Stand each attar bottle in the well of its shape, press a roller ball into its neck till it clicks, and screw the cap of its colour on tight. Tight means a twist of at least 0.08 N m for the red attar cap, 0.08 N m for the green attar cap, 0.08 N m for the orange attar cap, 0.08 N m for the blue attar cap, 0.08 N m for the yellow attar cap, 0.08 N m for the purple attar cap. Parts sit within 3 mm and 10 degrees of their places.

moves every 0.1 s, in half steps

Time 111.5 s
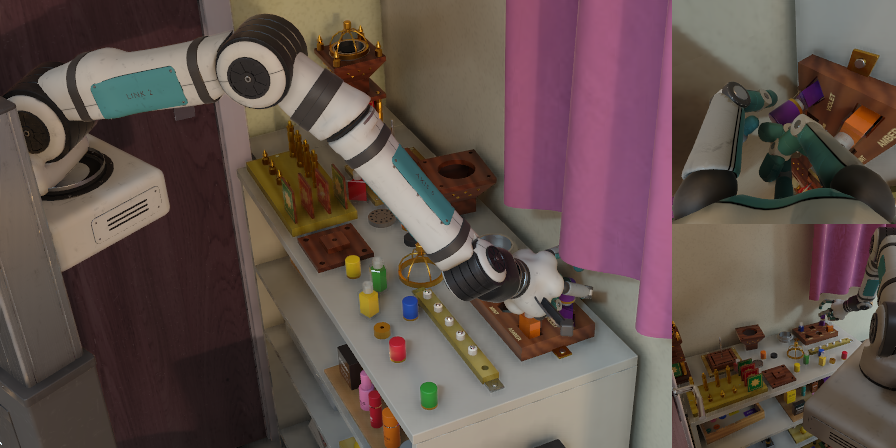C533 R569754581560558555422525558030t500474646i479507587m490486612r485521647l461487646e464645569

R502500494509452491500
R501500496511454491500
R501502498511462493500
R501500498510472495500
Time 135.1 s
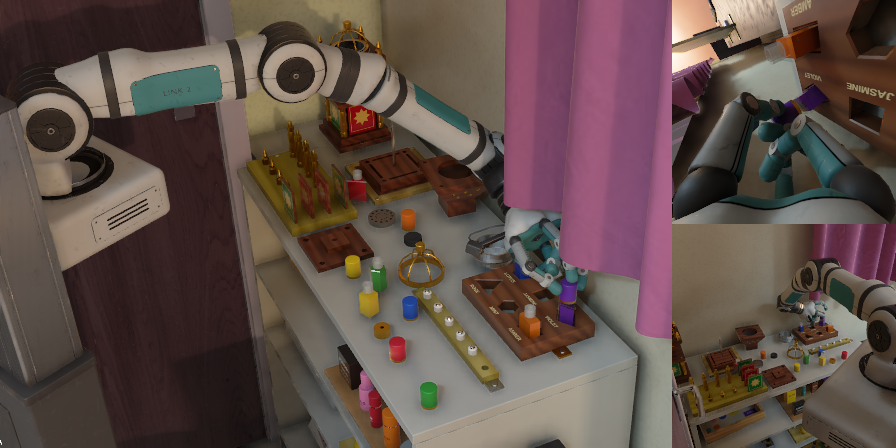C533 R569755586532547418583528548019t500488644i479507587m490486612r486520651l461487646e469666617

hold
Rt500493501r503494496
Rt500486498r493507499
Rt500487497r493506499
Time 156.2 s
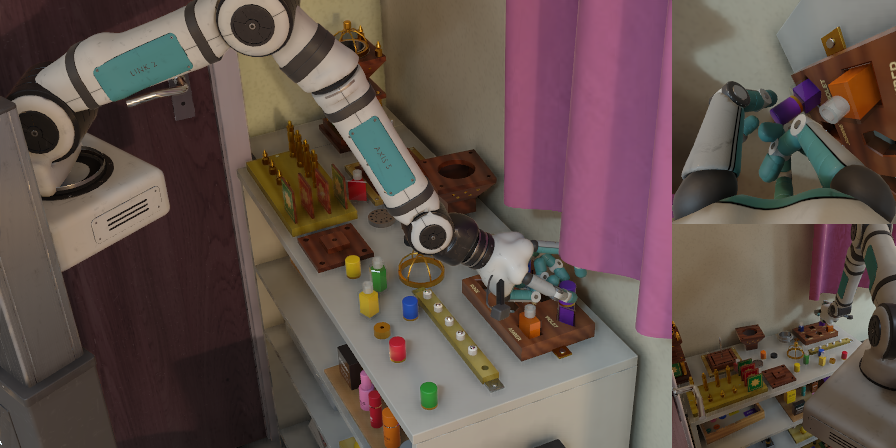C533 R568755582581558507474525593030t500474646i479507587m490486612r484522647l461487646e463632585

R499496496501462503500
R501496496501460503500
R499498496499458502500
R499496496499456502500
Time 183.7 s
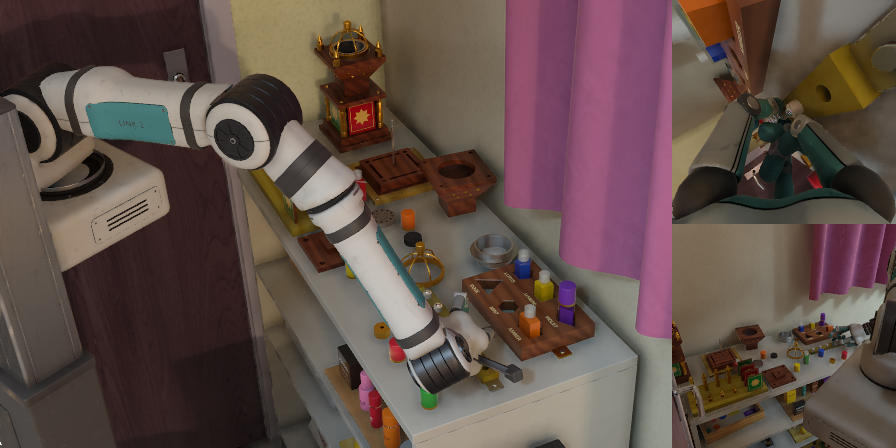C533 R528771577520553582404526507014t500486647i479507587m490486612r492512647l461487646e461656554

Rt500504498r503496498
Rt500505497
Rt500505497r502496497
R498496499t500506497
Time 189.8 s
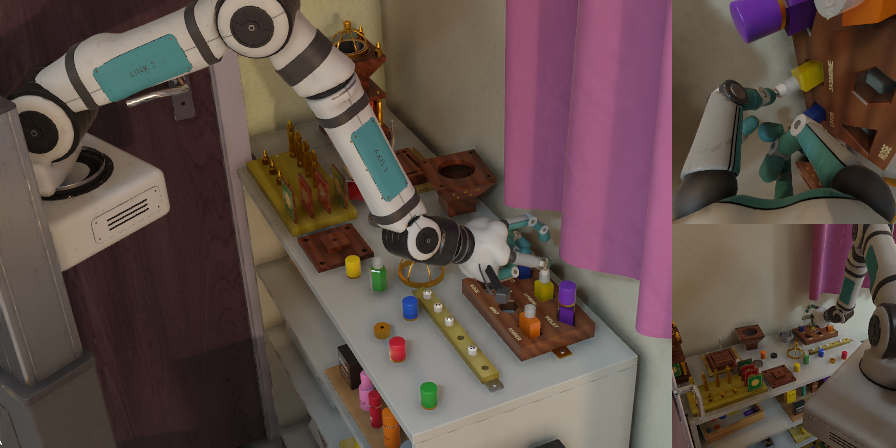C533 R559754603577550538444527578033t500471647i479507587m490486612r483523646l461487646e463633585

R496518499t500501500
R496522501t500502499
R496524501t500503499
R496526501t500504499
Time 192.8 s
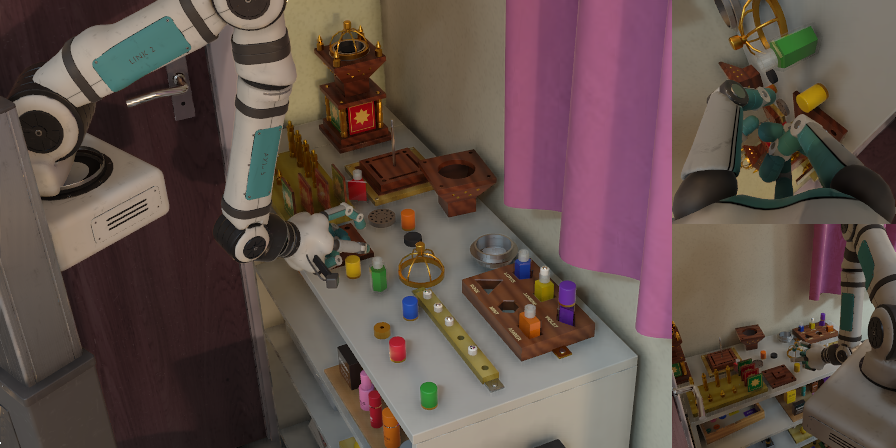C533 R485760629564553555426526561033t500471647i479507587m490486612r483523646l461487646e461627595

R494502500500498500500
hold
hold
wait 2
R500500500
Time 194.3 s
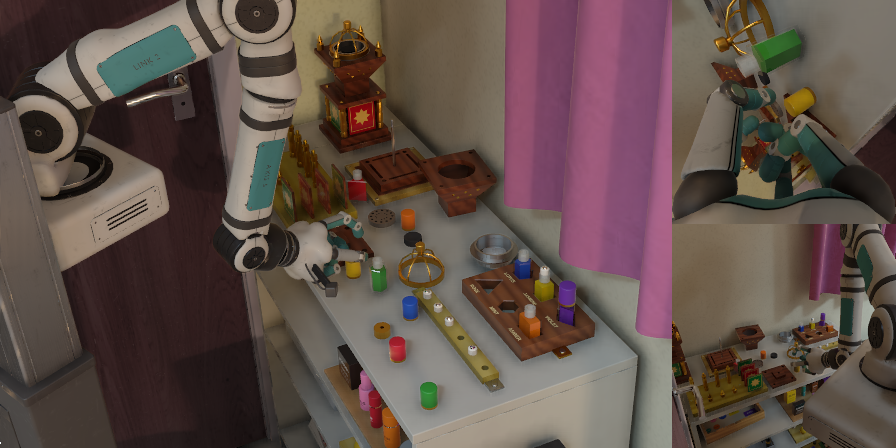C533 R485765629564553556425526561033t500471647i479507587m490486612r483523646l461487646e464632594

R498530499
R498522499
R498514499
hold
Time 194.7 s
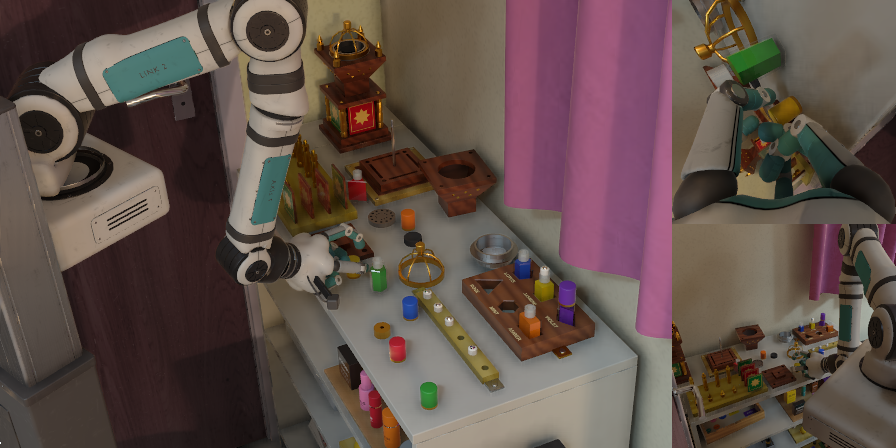C533 R485770629564553556425526561033t500471647i479507587m490486612r483523646l461487646e466638594

hold
hold
Rt500508500r503496501
hold
hold
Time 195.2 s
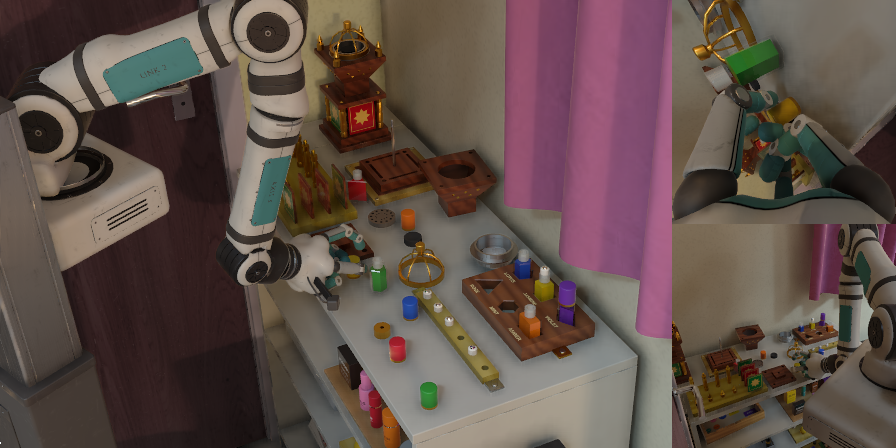C533 R485771629564553556425526561028t500477647i479507587m490486612r485521647l461487646e466638594

Rr503495499
hold
hold
Rr501499500
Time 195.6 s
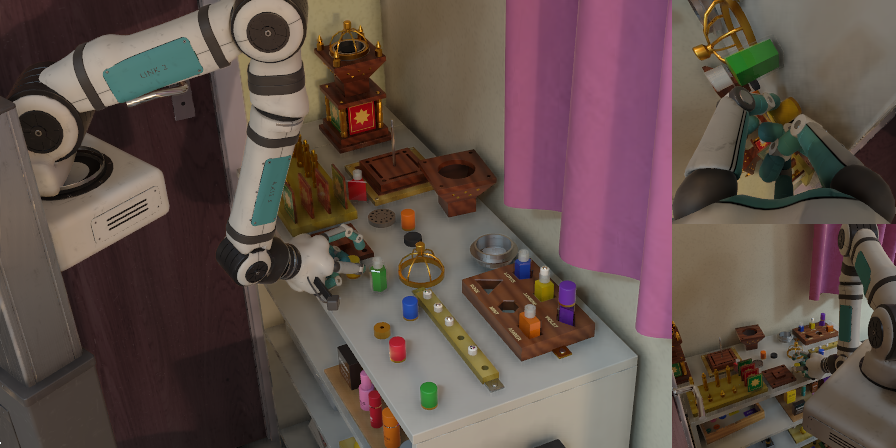C533 R485771629564553556425526561023t500479647i479507587m490486612r487517646l461487646e466638594

Rt500501500r502499500
Rt500503499r502498500
Rt500504498r503497500
Rt500505497
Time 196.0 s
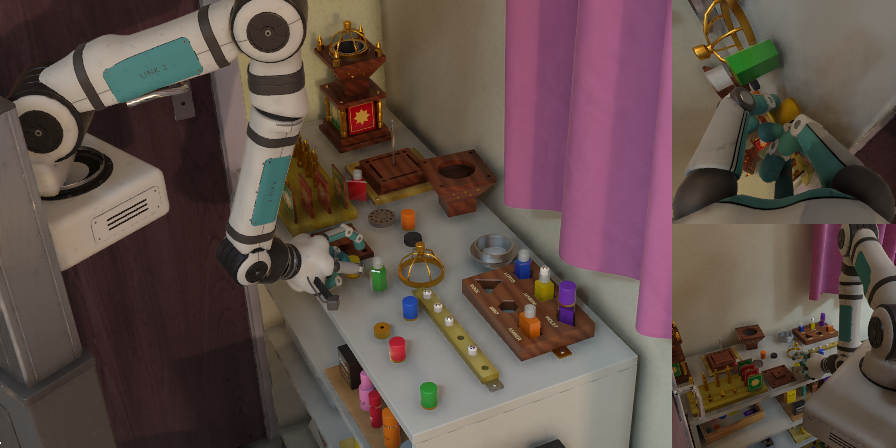C533 R485771629564553556425526561022t500480647i479507587m490486612r488517647l461487646e466638594

Rt500505497r502496499
Rr502496497
R498496499r501497498
R498494499t500502499r500498498
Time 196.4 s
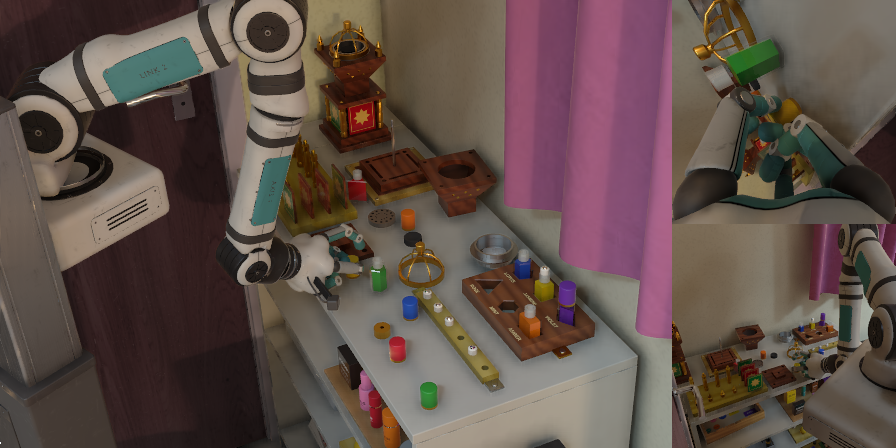C533 R485771629564553556425526561021t500482645i479507587m490486612r488518648l461487646e466638594

R498488499t500501500r500497498
R498482499
R501474498501500498500
R507468498
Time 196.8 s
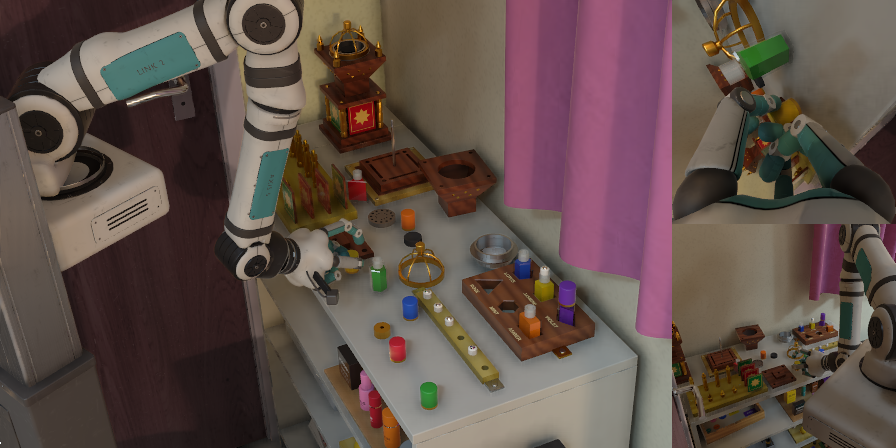C533 R485767629564553556425526561022t500481646i479507587m490486612r487517647l461487646e465635594

R523454493501498496500
R540442486504496493500
R561440476507494492500
R577446466508492490500
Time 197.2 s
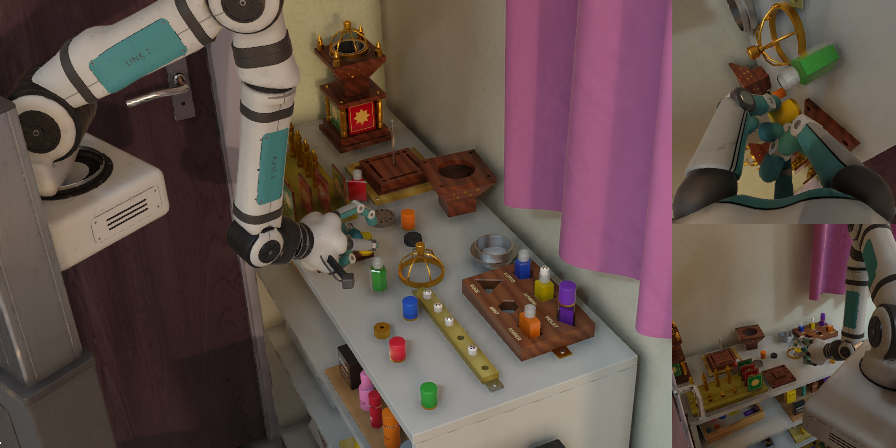C533 R494756627564549559425527560022t500481646i479507587m490486612r487517647l461487646e460624589

R585460461508492490500
R589476456507494492500
R591488454507494492500
R593494455509494492500
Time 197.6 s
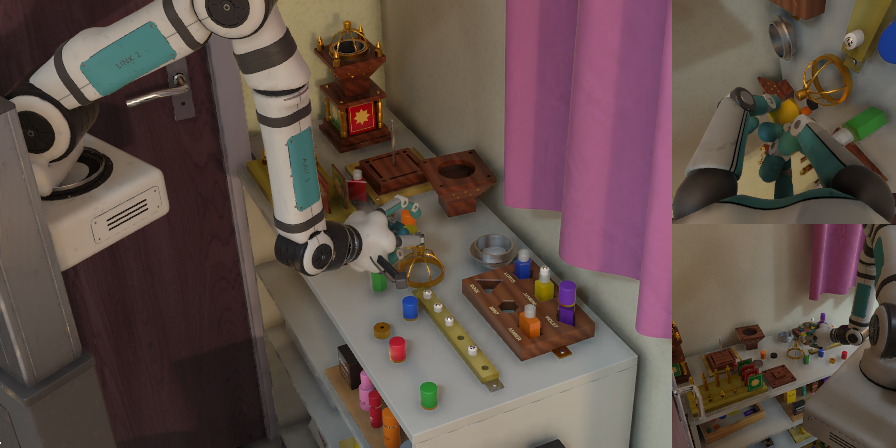C533 R513750618564541565423529557022t500481646i479507587m490486612r487517647l461487646e458624580

R593498455509494492500
R591498454507494492500
R591498454504494493500
R590498456504496495500
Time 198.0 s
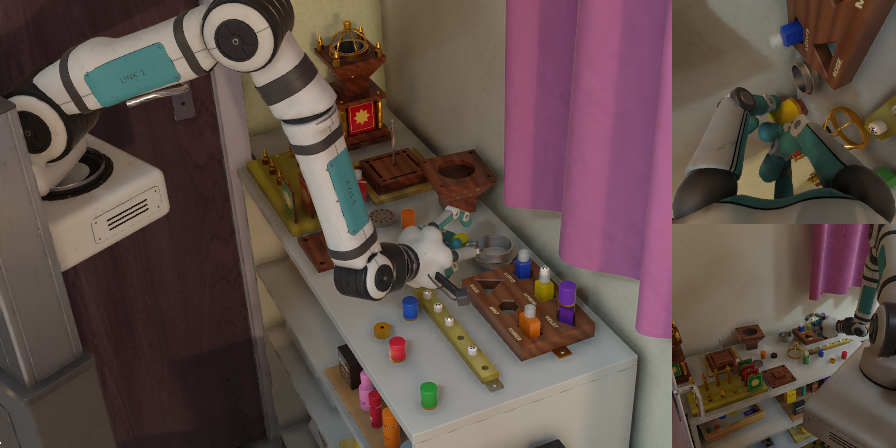C533 R534750608562534570422530555022t500481646i479507587m490486612r487517647l461487646e461633573

R592496457503496497500
R592494459503496499500
R586492463497496503500
R575490470494498506500
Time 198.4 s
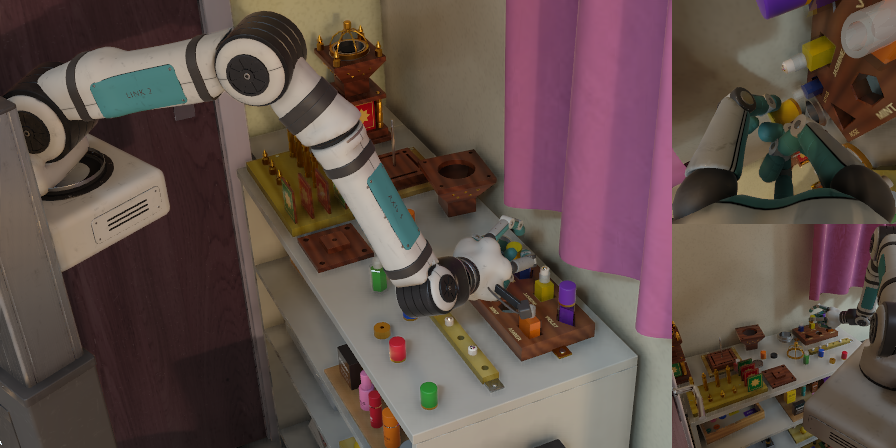C533 R554750599559533573420529552022t500481646i479507587m490486612r487517647l461487646e464643570

R555490480494500506500
R533496490494500506500
R515496494
hold
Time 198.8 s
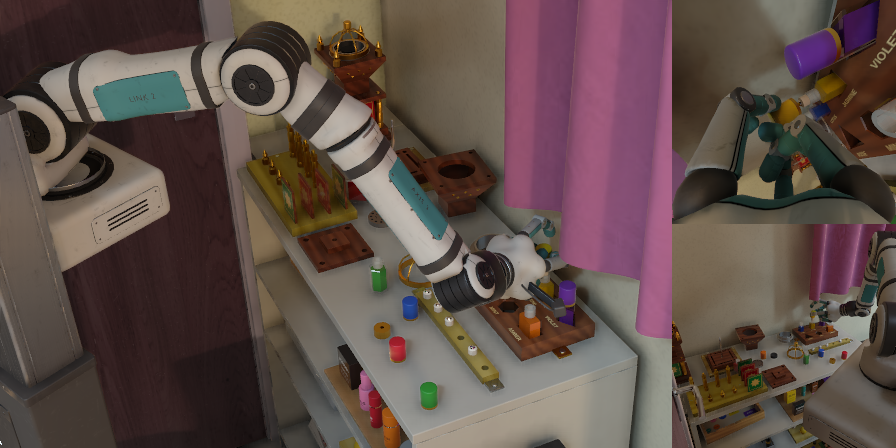C533 R563749596557539572418528550022t500481646i479507587m490486612r487517647l461487646e465646570

hold
hold
hold
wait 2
R495496503
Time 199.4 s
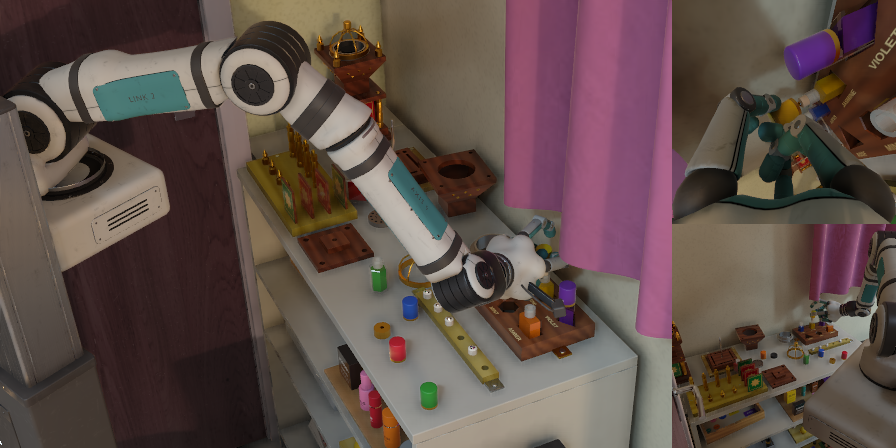C533 R563749596558539572418528550022t500481646i479507587m490486612r487517647l461487646e465646570

hold
hold
hold
R500498500496500501500
R500498500493500502500
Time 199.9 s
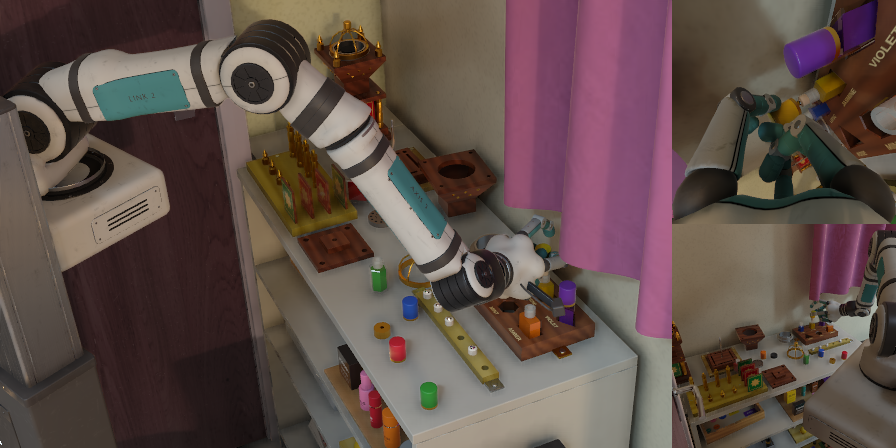C533 R562749596558540571418528550022t500481646i479507587m490486612r487517647l461487646e465645570

R499496502490498505500
R502498501485500506500
R502500501488500504500
R499504502492500504500
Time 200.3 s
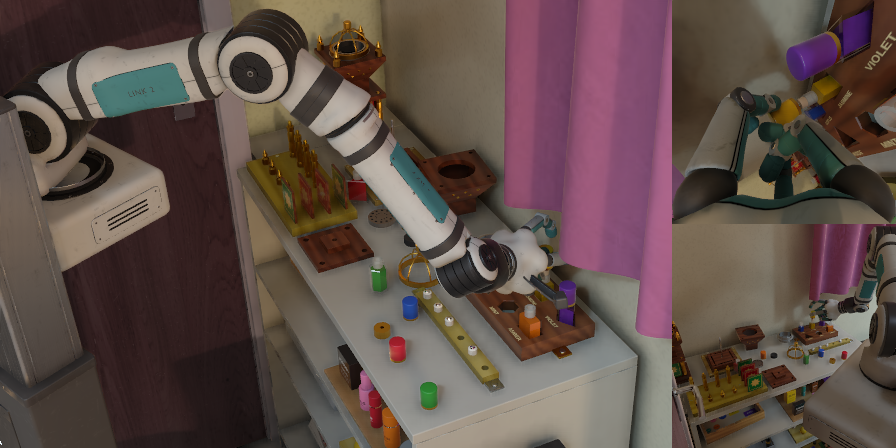C533 R563749596556548568417530547022t500481646i479507587m490486612r487517647l461487646e464642572

R499506502492500504500
R499510502492500506500
R500510500494500504500
R497508501
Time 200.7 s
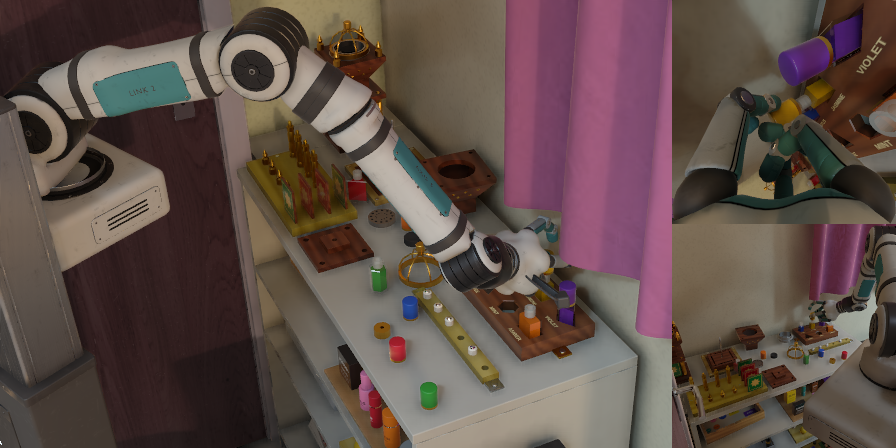C533 R564752597554553566416529546022t500481646i479507587m490486612r487517647l461487646e465642573

R497506501
hold
R496500501
R494498500
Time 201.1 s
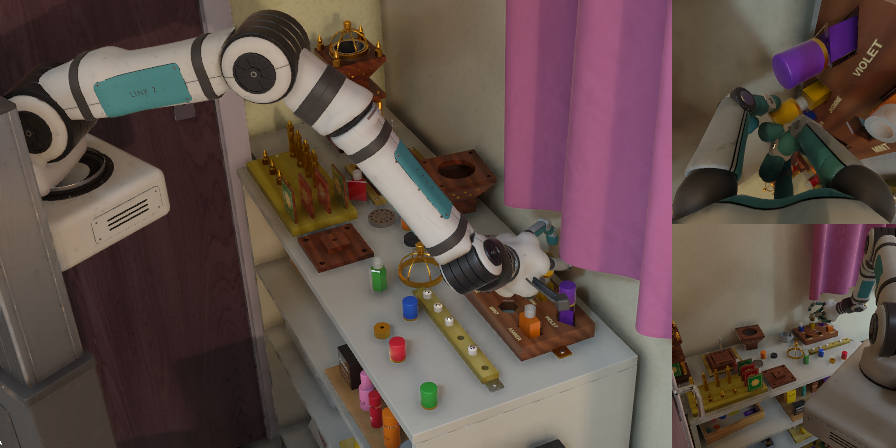C533 R563753597554553565416529546022t500481646i479507587m490486612r487517647l461487646e465643573

R494498498
R497498495
R499498497
R500498500
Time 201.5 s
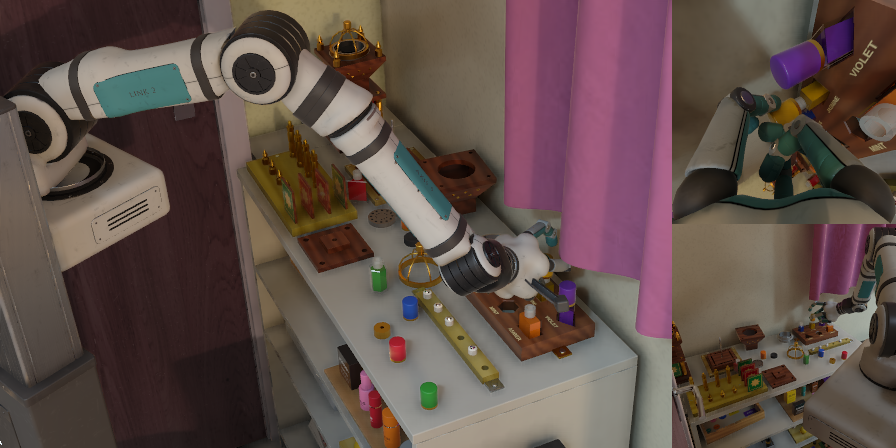C533 R563753596554553565416529546022t500481646i479507587m490486612r487517647l461487646e465643573

R499500502t500498501r501499500
R497502501r502498500
R497504501r503497500
Rt500500499r504497499
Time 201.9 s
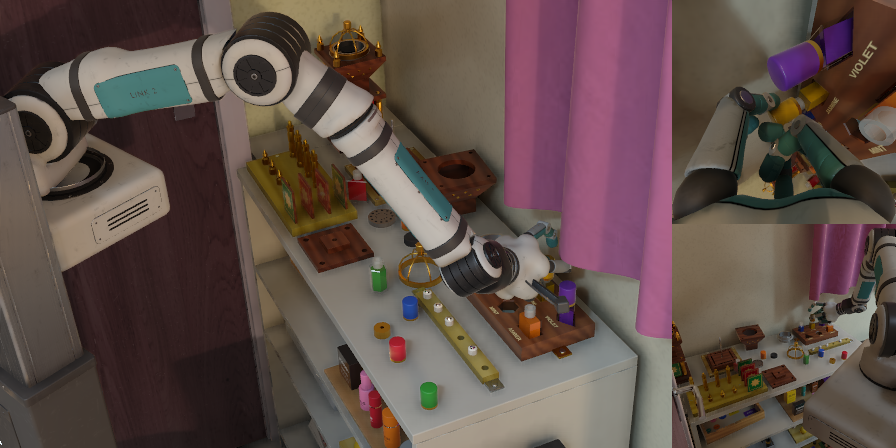C533 R563754597554553565416529546023t500479647i479507587m490486612r488517647l461487646e465644573

R497500501t500502498
Rt500504497r502498498
Rt500506497
R496498499t500507497r499499498
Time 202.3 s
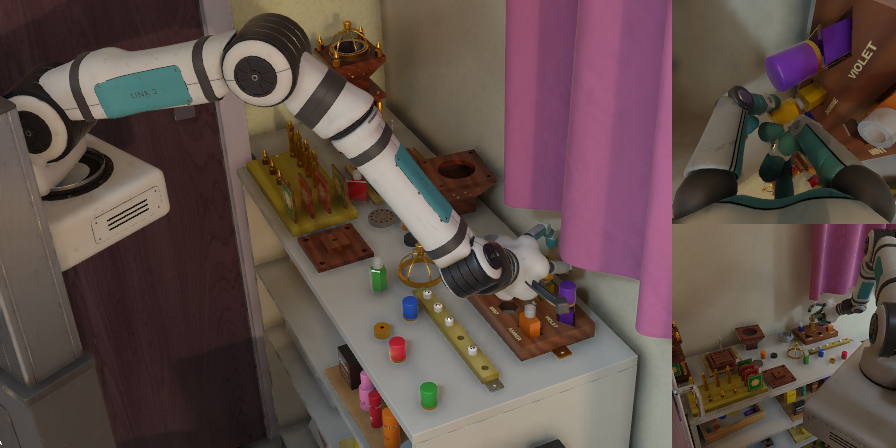C533 R563755597554553566416529546022t500480645i479507587m490486612r489517647l461487646e465644573

Rt500506498r500497498
Rt500505502r501494499
Rt500505501r500494500
Rt500506501
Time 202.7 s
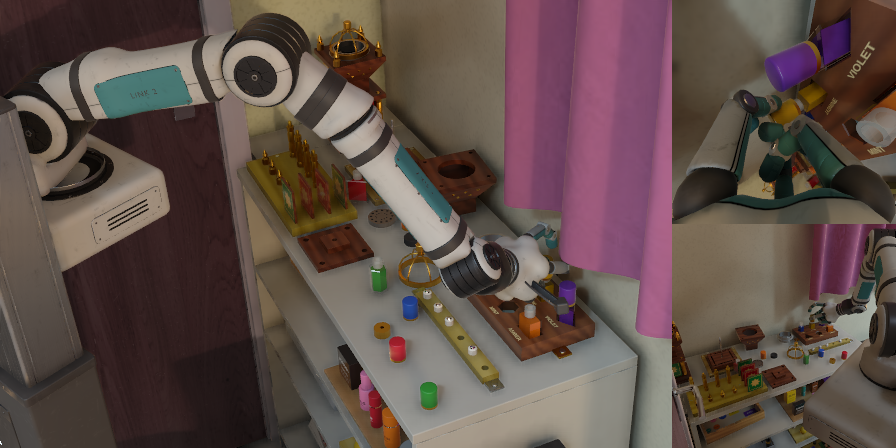C533 R563755597554553565416529546021t500482648i479507587m490486612r487518648l461487646e465644573

Rt500508499r500494500
Rt500509497
Rt500509494r502493498
hold
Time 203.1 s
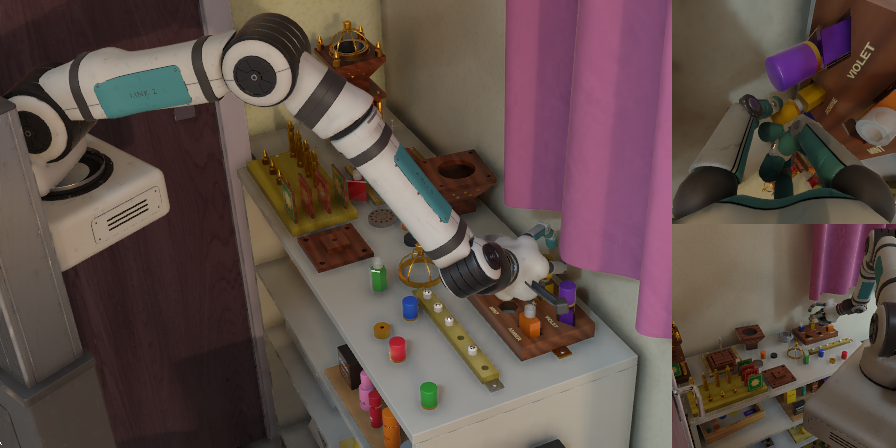C533 R563754596554553565416529546021t500485648i479507587m490486612r486519650l461487646e465644573

hold
hold
R497498501498502499500
R497498501497508501500
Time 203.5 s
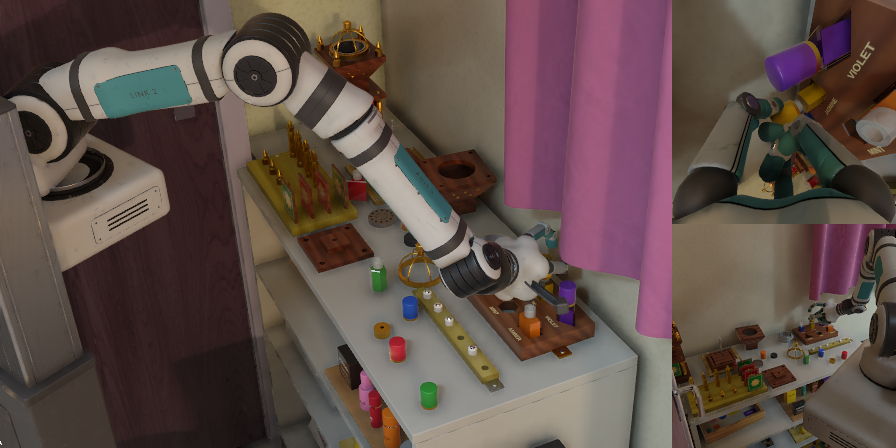C533 R563755597554553565416529546021t500485647i479507587m490486612r486519650l461487646e465644573

R497498503499518502500
R494498504499530502500
R494498506497538501500
R494498506498542499500
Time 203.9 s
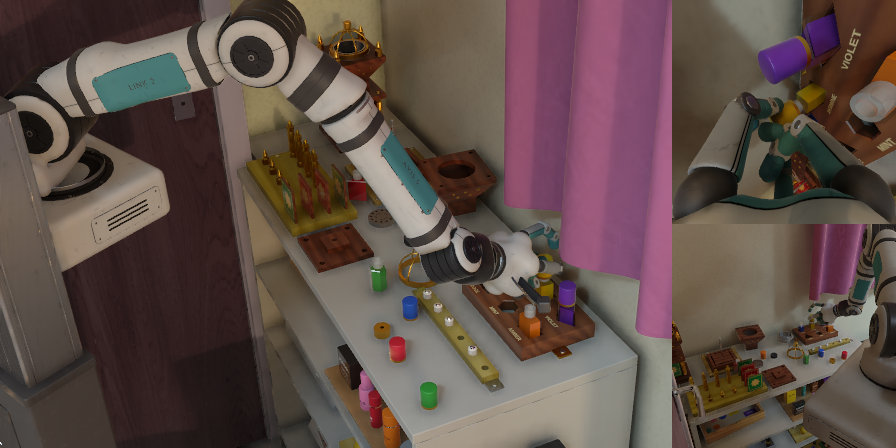C533 R563754597565555552427529562021t500486646i479507587m490486612r486519650l461487646e464637577

R496498507500544500500
R496498505500544500500
R496498507500544500500
R496498507500544500500
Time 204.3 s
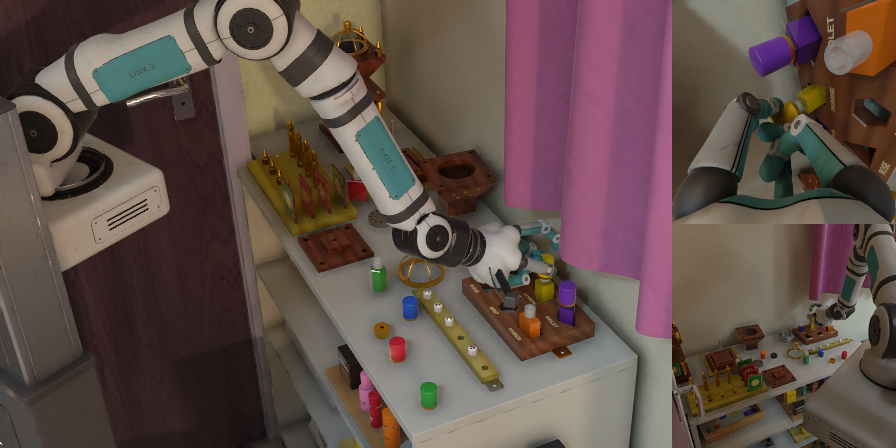C533 R563754597579554529450528582021t500486646i479507587m490486612r485519650l461487646e463632585

R496498507500544500500
R497498508500544500500
R497498508498544499500
R498498506497544501500
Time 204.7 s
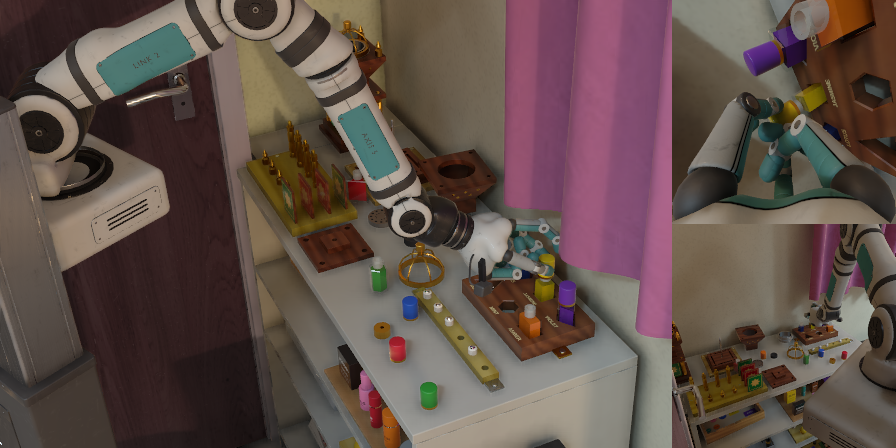C533 R563755598584555503478528593021t500486646i479507587m490486612r485519650l461487646e463630596

R498498506499544502500
R500498506501544504500
R500498506501544504500
R500498506500542506500
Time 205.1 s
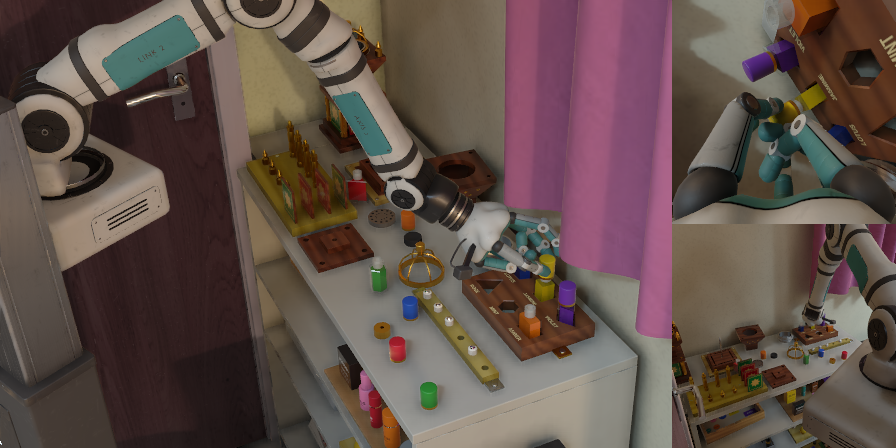C533 R562755598579557477508528596021t500486646i479507587m490486612r485519650l461487646e462631606

R500498506502542507500
R503496505504542506500
R503496505503544505500
R503498505501544504500
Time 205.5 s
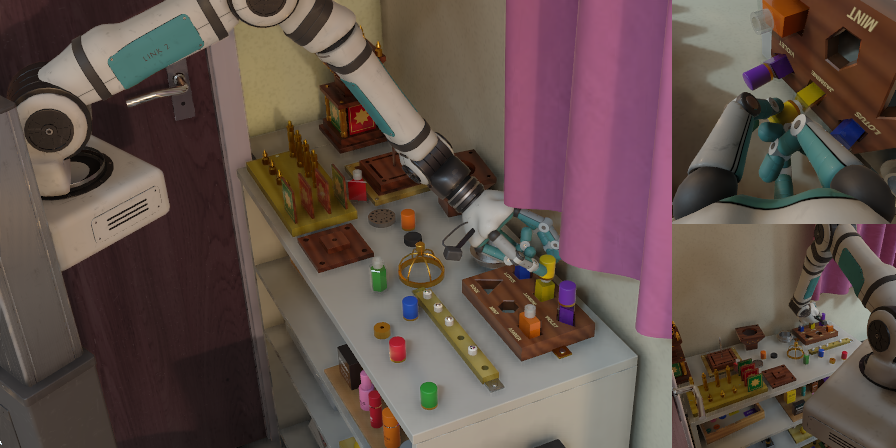C533 R563754599565561455536527589021t500486646i479507587m490486612r485519650l461487646e463634614

R503498505501544503500
R503500503499544497500
R503500505497544497500
R501500503495544496500
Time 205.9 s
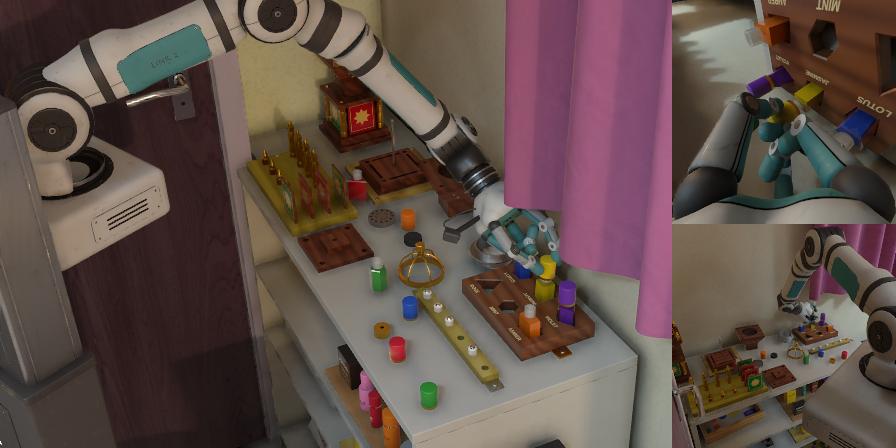C533 R563754600547561436563527573021t500486646i479507587m490486612r485519650l461487646e465644619

R503500503493542496500
R501500503495534496500
R500500500497526497500
R501498498496514499500
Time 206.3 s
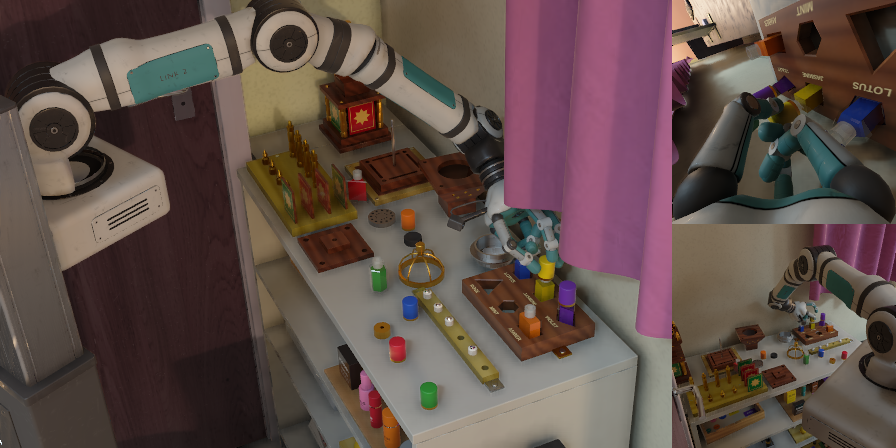C533 R563755600530557424580528553021t500486646i479507587m490486612r485519650l461487646e466657623

R501498498498506499500
hold
hold
Rt500493499r499505500
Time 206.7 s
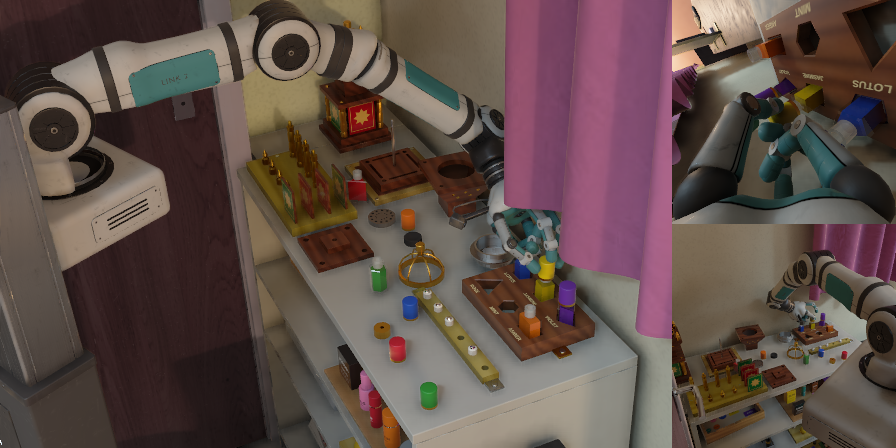C533 R563755600528557423581529551021t500486646i479507587m490486612r485519650l461487646e467659623

hold
Rt500493499r500506500
Rt500492499r498505499
Rt500493501r498502499
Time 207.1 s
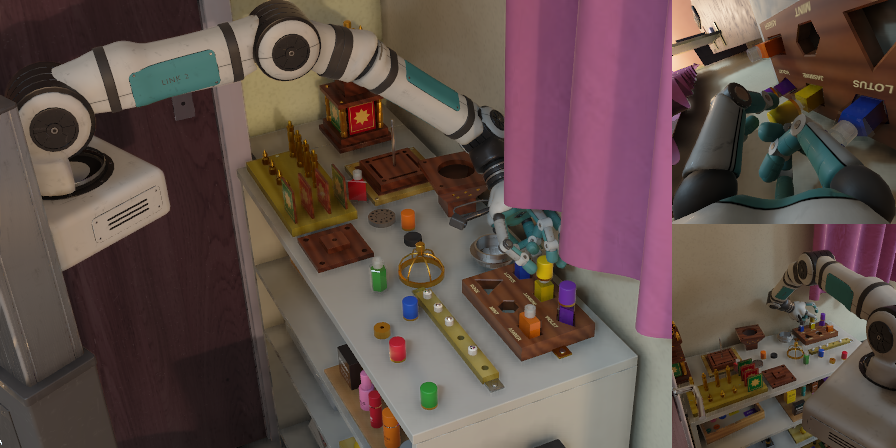C533 R563755600528557423581529551031t500476645i479507587m490486612r484525649l461487646e467659623

Rt500496501r498499498
Rr500497498
Rt500500501r501497498
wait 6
R499498497
hold
